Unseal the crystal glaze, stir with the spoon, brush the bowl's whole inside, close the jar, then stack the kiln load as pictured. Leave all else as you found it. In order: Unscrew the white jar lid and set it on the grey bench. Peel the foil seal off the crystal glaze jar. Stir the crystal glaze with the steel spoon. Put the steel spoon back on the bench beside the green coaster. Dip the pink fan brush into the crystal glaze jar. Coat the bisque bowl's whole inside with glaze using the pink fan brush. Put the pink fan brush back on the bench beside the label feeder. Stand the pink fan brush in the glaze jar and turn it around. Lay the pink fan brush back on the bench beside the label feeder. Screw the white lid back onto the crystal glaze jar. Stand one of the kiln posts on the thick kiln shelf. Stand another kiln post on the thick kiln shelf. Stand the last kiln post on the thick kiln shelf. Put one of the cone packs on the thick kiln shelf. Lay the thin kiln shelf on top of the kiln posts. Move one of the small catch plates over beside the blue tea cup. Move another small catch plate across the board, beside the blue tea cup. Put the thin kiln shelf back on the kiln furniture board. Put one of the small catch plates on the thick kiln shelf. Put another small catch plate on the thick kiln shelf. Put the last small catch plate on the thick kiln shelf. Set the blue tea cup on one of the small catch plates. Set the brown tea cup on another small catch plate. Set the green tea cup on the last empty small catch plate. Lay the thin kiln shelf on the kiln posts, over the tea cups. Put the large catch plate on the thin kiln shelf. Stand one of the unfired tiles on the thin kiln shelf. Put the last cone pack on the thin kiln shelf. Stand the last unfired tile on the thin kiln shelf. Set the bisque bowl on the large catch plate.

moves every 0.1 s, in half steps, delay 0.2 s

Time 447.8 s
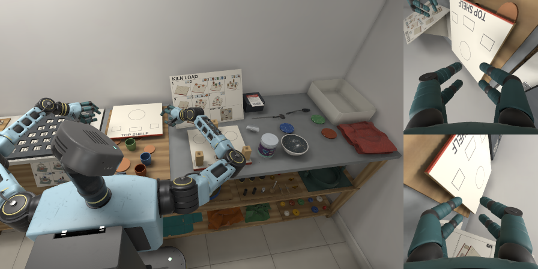C546 R455701478429550549459414529030t519477631i519523631m481523631r481477631e532683384 L365691473561556556453583470029t518523631i519477631m481477631r481523631e318661367

L502564528
hold
L501510499501498501500
hold
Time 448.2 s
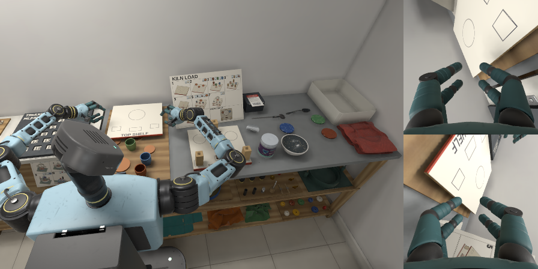C546 R455702478429550549459414529030t519477631i519523631m481523631r481477631e532683384 L365701483558550565467587462029t518523631i519477631m481477631r481523631e321666371

hold
hold
hold
hold
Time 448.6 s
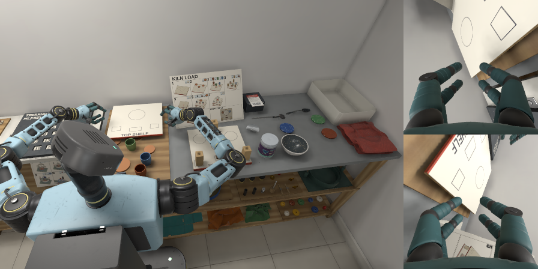C546 R455702478429550549459414529030t519477631i519523631m481523631r481477631e532683384 L365701483557550565467587462029t518523631i519477631m481477631r481523631e321666371

R501498499 L501498499
hold
hold
hold
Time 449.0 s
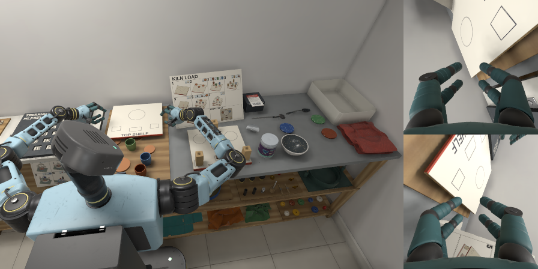C546 R455702478429550549459414529030t519477631i519523631m481523631r481477631e532683384 L365701483557550565467587462029t518523631i519477631m481477631r481523631e321666371

hold
hold
hold
hold
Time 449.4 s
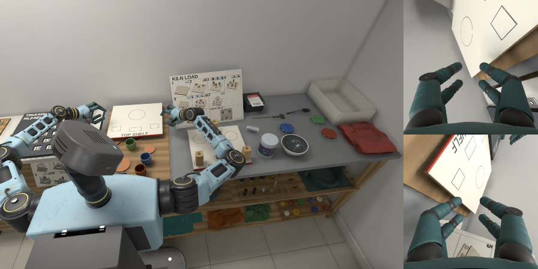C546 R455702478429550549459414529030t519477631i519523631m481523631r481477631e532683384 L365701483557550565467587462029t518523631i519477631m481477631r481523631e321666371

hold
hold
hold
hold
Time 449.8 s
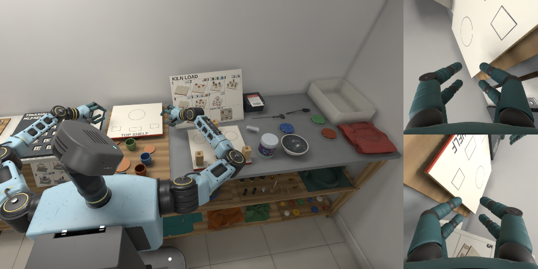C546 R455702478429550549459414529030t519477631i519523631m481523631r481477631e532683384 L365701483557550565467587462029t518523631i519477631m481477631r481523631e321666371

hold
hold
hold
hold
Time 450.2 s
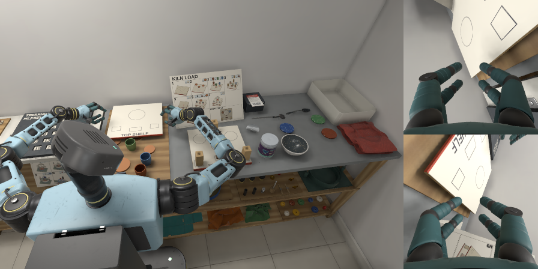C546 R455702478429550549459414529030t519477631i519523631m481523631r481477631e532683384 L365701483557550565467587462029t518523631i519477631m481477631r481523631e321666371

hold
hold
hold
hold
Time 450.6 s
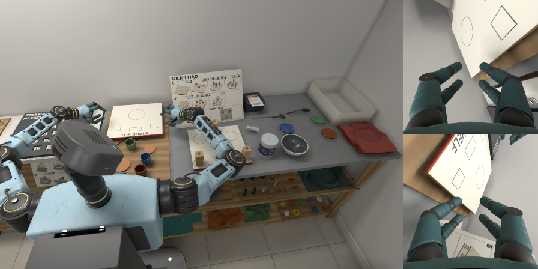C546 R455702478429550549459414529030t519477631i519523631m481523631r481477631e532683384 L365701483557550565467587462029t518523631i519477631m481477631r481523631e321666371

hold
hold
hold
hold
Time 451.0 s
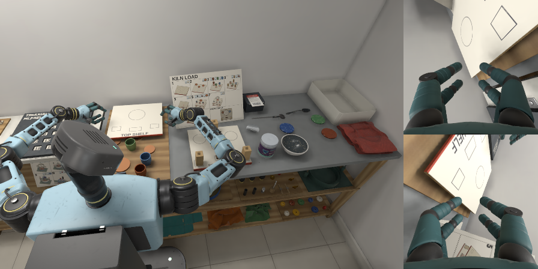C546 R455702478429550549459414529030t519477631i519523631m481523631r481477631e532683384 L365701483557550565467587462029t518523631i519477631m481477631r481523631e321666371

hold
hold
hold
hold
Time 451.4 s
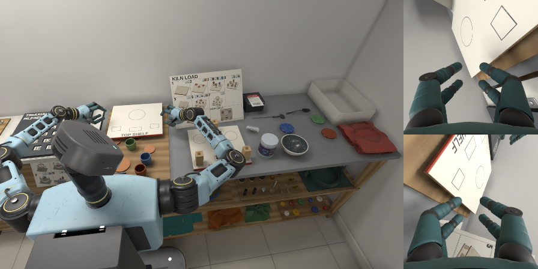C546 R455702478429550549459414529030t519477631i519523631m481523631r481477631e532683384 L365701483557550565467587462029t518523631i519477631m481477631r481523631e321666371

hold
hold
hold
hold
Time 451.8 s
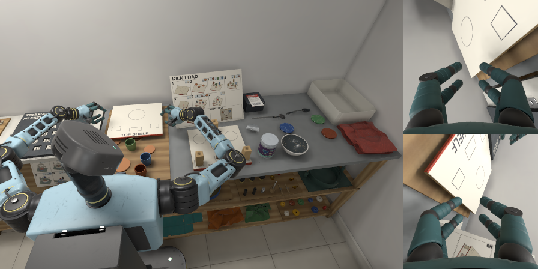C546 R455702478429550549459414529030t519477631i519523631m481523631r481477631e532683384 L365701483557550565467587462029t518523631i519477631m481477631r481523631e321666371

hold
hold
hold
hold
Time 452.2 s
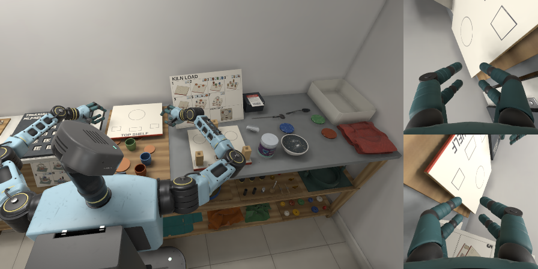C546 R455702478429550549459414529030t519477631i519523631m481523631r481477631e532683384 L365701483557550565467587462029t518523631i519477631m481477631r481523631e321666371

hold
hold
hold
hold
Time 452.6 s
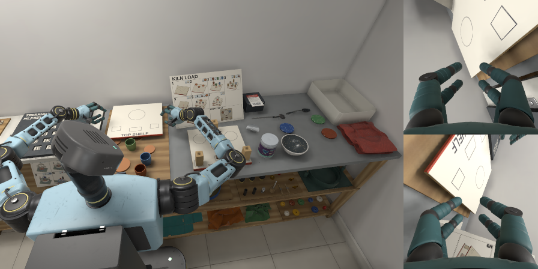C546 R455702478429550549459414529030t519477631i519523631m481523631r481477631e532683384 L365701483557550565467587462029t518523631i519477631m481477631r481523631e321666371

hold
hold
hold
hold
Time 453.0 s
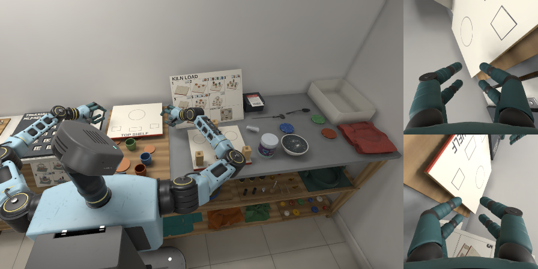C546 R455702478429550549459414529030t519477631i519523631m481523631r481477631e532683384 L365701483557550565467587462029t518523631i519477631m481477631r481523631e321666371

hold
hold
hold
hold
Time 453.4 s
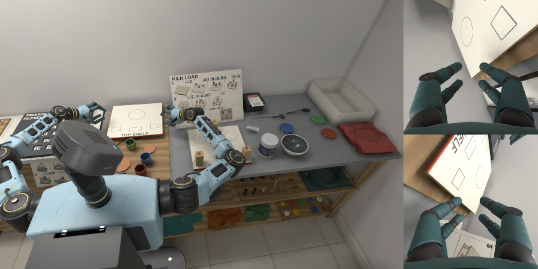C546 R455702478429550549459414529030t519477631i519523631m481523631r481477631e532683384 L365701483557550565467587462029t518523631i519477631m481477631r481523631e321666371

hold
hold
hold
hold
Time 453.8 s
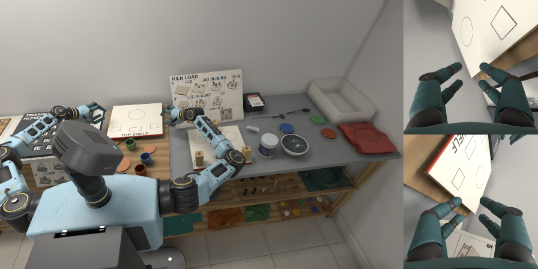C546 R455702478429550549459414529030t519477631i519523631m481523631r481477631e532683384 L365701483557550565467587462029t518523631i519477631m481477631r481523631e321666371

hold
hold
hold
hold
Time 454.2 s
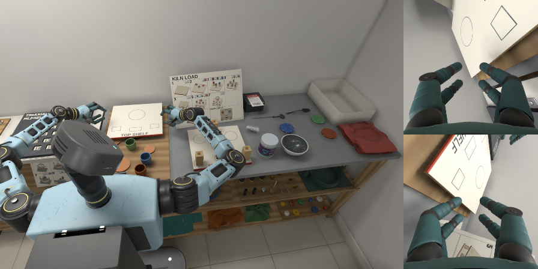C546 R455702478429550549459414529030t519477631i519523631m481523631r481477631e532683384 L365701483557550565467587462029t518523631i519477631m481477631r481523631e321666371

hold
hold
hold
hold
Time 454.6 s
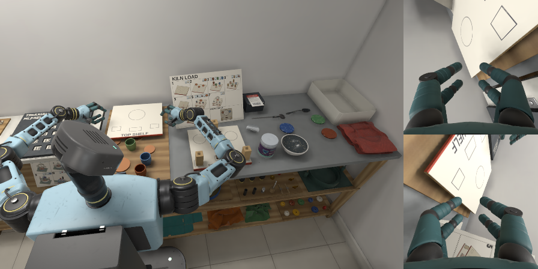C546 R455702478429550549459414529030t519477631i519523631m481523631r481477631e532683384 L365701483557550565467587462029t518523631i519477631m481477631r481523631e321666371

hold
hold
hold
hold
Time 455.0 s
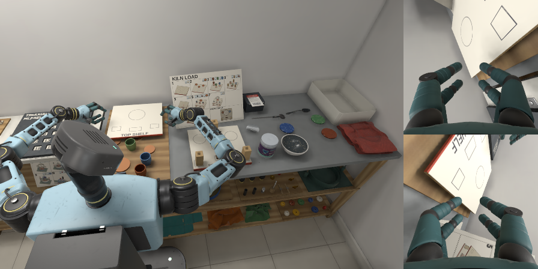C546 R455702478429550549459414529030t519477631i519523631m481523631r481477631e532683384 L365701483557550565467587462029t518523631i519477631m481477631r481523631e321666371

hold
hold
hold
hold
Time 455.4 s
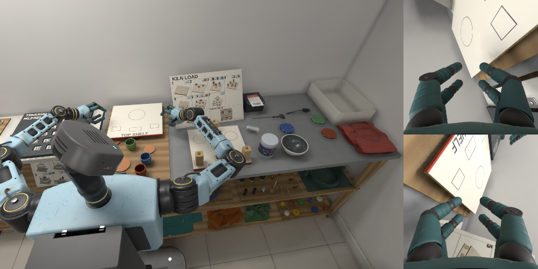C546 R455702478429550549459414529030t519477631i519523631m481523631r481477631e532683384 L365701483557550565467587462029t518523631i519477631m481477631r481523631e321666371

hold
hold
hold
hold
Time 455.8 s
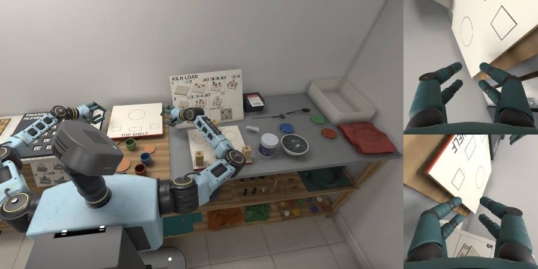C546 R455702478429550549459414529030t519477631i519523631m481523631r481477631e532683384 L365701483557550565467587462029t518523631i519477631m481477631r481523631e321666371

hold
hold
hold
hold
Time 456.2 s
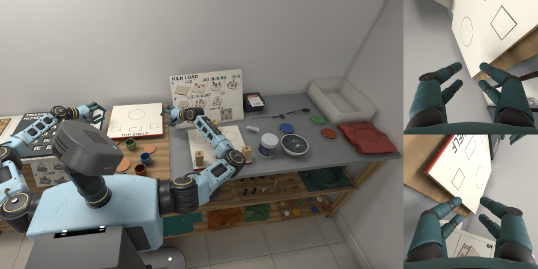C546 R455702478429550549459414529030t519477631i519523631m481523631r481477631e532683384 L365701483557550565467587462029t518523631i519477631m481477631r481523631e321666371

hold
hold
hold
hold
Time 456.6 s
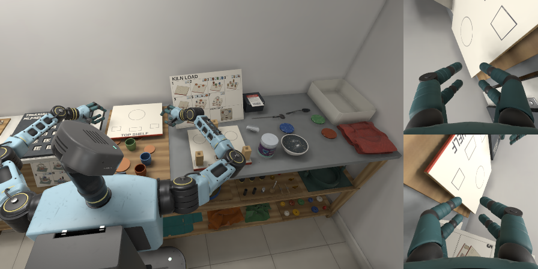C546 R455702478429550549459414529030t519477631i519523631m481523631r481477631e532683384 L365701483557550565467587462029t518523631i519477631m481477631r481523631e321666371

hold
hold
hold
hold
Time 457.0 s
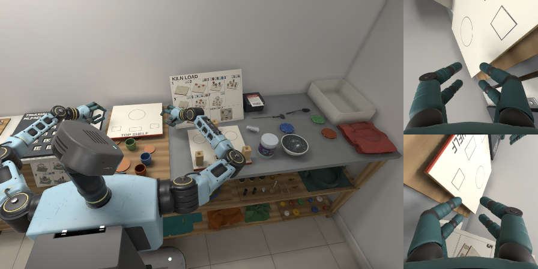C546 R455702478429550549459414529030t519477631i519523631m481523631r481477631e532683384 L365701483557550565467587462029t518523631i519477631m481477631r481523631e321666371

hold
hold
hold
hold
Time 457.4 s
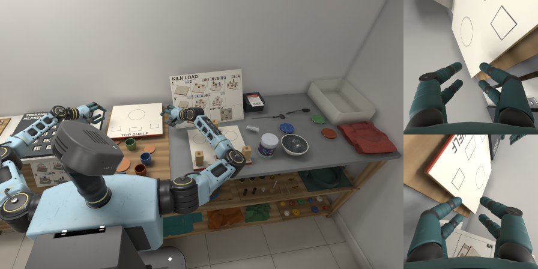C546 R455702478429550549459414529030t519477631i519523631m481523631r481477631e532683384 L365701483557550565467587462029t518523631i519477631m481477631r481523631e321666371

R496528496 L497528495500498500500
R493556496503498500500 L494558492
R491576498 L494578492
R494576500 L498578496
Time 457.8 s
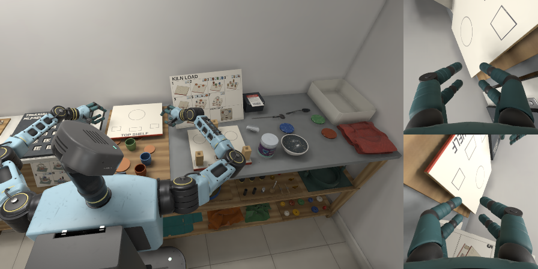C546 R455704478429550549459414529030t519477631i519523631m481523631r481477631e532685384 L365704483557550565467587462029t518523631i519477631m481477631r481523631e321668371

R488566505 L512566505
R478550510 L525550514
R464528519 L537528525
R453510525 L544510532
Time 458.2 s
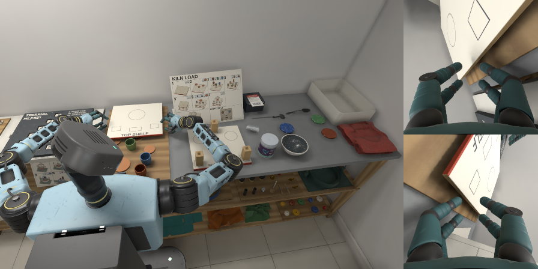C546 R452718479428550549459413528030t519477631i519523631m481523631r481477631e528690384 L366719484557550565467587462029t518523631i519477631m481477631r481523631e325675373

R451500531 L547500534
R455498535 L544498532
R465498542 L531498520
R474496547
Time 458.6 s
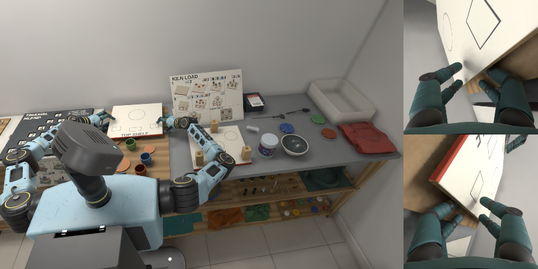C546 R444720485428550549459413528030t519477631i519523631m481523631r481477631e520692390 L374720490557550565467586462029t518523631i519477631m481477631r481523631e333676379

R479496551
R481496548
R488496532
R495496514
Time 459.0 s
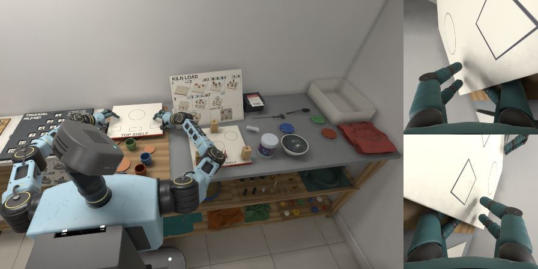C546 R440720493428550549459413528030t519477631i519523631m481523631r481477631e509691396 L376720491556550566467586462029t518523631i519477631m481477631r481523631e335676380

hold
hold
hold
hold
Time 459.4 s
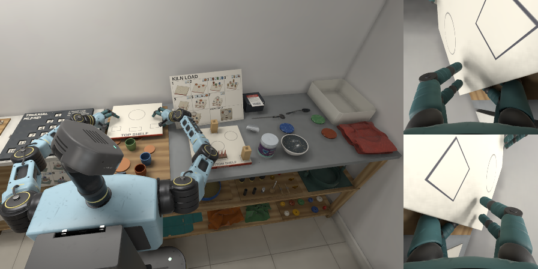C546 R439720496429550549459413528030t519477631i519523631m481523631r481477631e506690397 L376720491556550566467586462029t518523631i519477631m481477631r481523631e335676380

hold
hold
hold
Rt499500501
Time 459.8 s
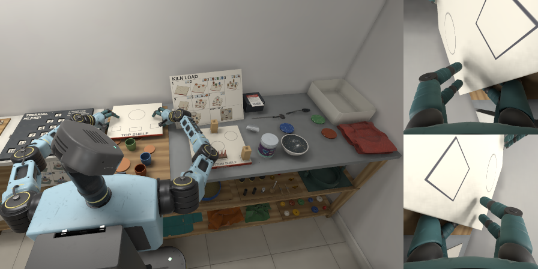C546 R439720496429550549459413528030t519477631i519523631m481523631r481477631e506690397 L376720491556550566467586462029t518523631i519477631m481477631r481523631e335676380

hold
hold
hold
hold
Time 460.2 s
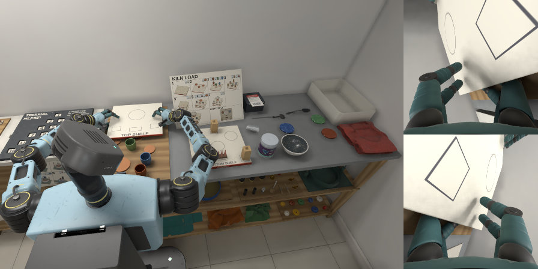C546 R439720496429550549459413528031t518476632i519523631m481523631r481477631e506690397 L376720491556550566467586462029t518523631i519477631m481477631r481523631e335676380

Rt501502499i500494500m500495500r500505500 Lt500496500i500505500m500505500r500495500
hold
Rm500495500r500506500 Lt500496500i500505500m500505500
Ri500494500m500495500r500506500 Lt500501500i500505500m500505500r500495500
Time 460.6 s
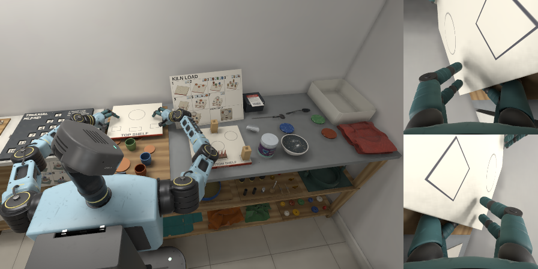C546 R439720496429550549459413528028t518477631i519521631m481521631r481478631e506690397 L376720491556550566467586462026t518521631i519479631m481479631r481521631e335676380

Ri500494500m500495500r500505500 Li500505500m500505500r500496500
Rm500495500r500503500 Li500505500m500505500r500495500
Ri500494500m500495500r500500499 Li500505500m500505500r500498500
Ri500494500m500495500 Li500505500m500505500r500501500
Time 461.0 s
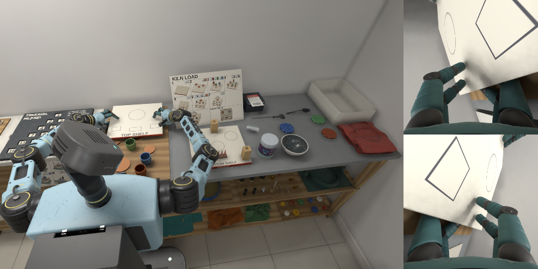C546 R439720496429550549459413528020t519478631i519515631m481515631r481483632e506690397 L376720491556550566467587462020t518521631i519485631m481484631r481516631e335676380

Ri500494500m500495500 Li500502500m500505500r500501500
Ri500500499m500495500 Lt500493498i500511495m500511495r500488495
Rt500503499i500494497m500495498r500506498 Lt500484494i500522488m500522488r500474488
Rt500512496i500481490m500483491r500519492 Lt500478490i500532479m500532479r500464479
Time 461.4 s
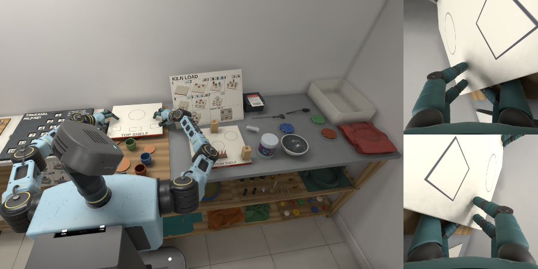C546 R439720496429550549459413528017t519478631i519511632m481511631r481482631e506690397 L376720491556550566467587462017t518521631i519488631m481488632r481517631e335676380

Rt500520492i500470482m500472482r500530484 Lt500482492i500530481
Rt500520491i500467478m500468478r500534480 L501498496
R500494497t500518493i500468479m500470480 L501494496
R501486496 L501486496
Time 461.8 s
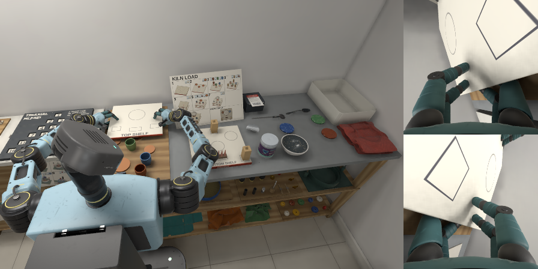C546 R439720496428549549459413527009t519483629i519508630m481508630r481484630e506690397 L376720492557549566468587463008t518516629i519491629m481491630r481514631e335677380

R501476496r500533481 L501476496
R501462496 L501462496
R500450494i500470480m500473482 L500450494i500528482m500527482
R501440493m500476484e506470511 L501438493m500525484
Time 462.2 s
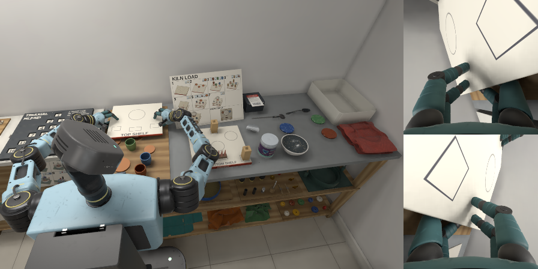C546 R439718496428549549460413527008t519483629i519507630m481505629r481483631e507690397 L376719492557550566468587462008t518516629i519492629m481493629r481515631e334675380

R502440491e506470511 L500438492
R501458493e499478510 L500458492
Rt500518492i500471481m500477485r500535479e493488507
hold
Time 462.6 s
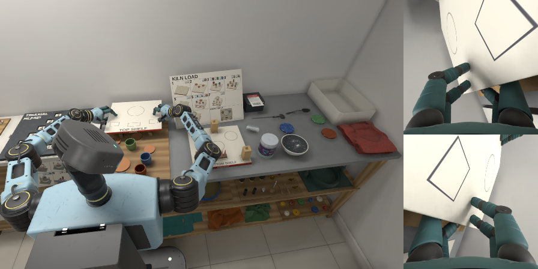C546 R439710496428549549460413528008t519483629i519507630m481504628r481482631e509686398 L376710492557550566468587462008t518516629i519492629m481494629r481516631e332670379

L500492494500500503500
hold
hold
R504492493500500494500 Li500527483m500524485r500465478
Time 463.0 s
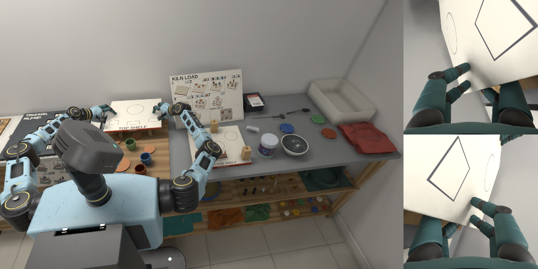C546 R439709496428549549460413528008t519483629i519507630m481504628r481482631e509685398 L376709492557550566468587462008t518516629i519492629m481494629r481516631e332670379

hold
R503494494 L501492490
Rm500478486
hold
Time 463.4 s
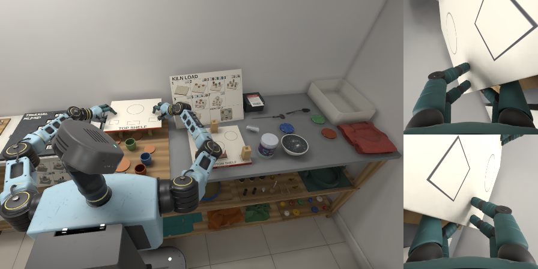C546 R439709496428550549459413528008t519483629i519507630m481504628r481482631e509685398 L376709492557550566468587462008t518516629i519492629m481494629r481516631e332670379

L500490492
Lm500523486r500464477
Rm500478487r500536478
hold
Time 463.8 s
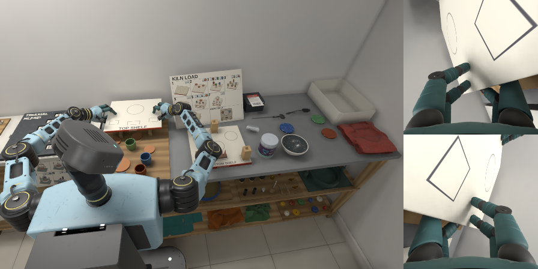C546 R439709496428550549459413528008t519483629i519507630m481504628r481482631e509685398 L376709491557550566468587462008t518516629i519492629m481494629r481516631e331670379

hold
hold
hold
hold
